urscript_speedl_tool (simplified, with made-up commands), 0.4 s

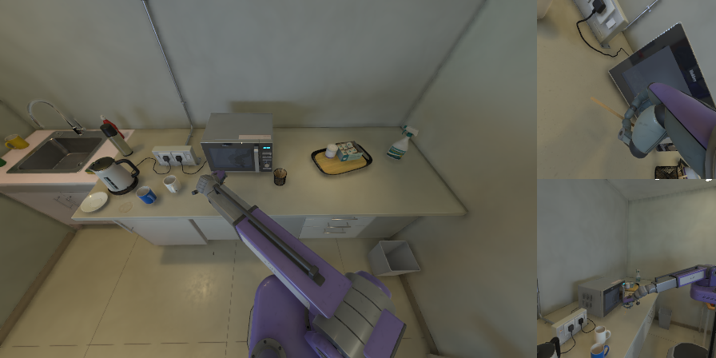R -255 790 594, 24 96 17, -23 -11 97, 0, tips 17 39 104, 20 51 101, 7 33 75, -8 30 68, -17 30 60. Base. Camera 879, 0 78 62, 100 0 0

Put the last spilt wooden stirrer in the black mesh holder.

speedl(in_tool([-0.246, -0.018, -0.007, -0.34, -0.53, -0.26]), a=5)
rq_move(255)
set_thumb([0.000, 0.000, 0.000])
set_index([0.000, 0.000, 0.000])
set_middle([0.000, 0.000, 0.000])
set_ring([0.000, 0.000, 0.000])
set_little([0.000, 0.000, 0.000])
set_base([0.000, 0.000, 0.000])
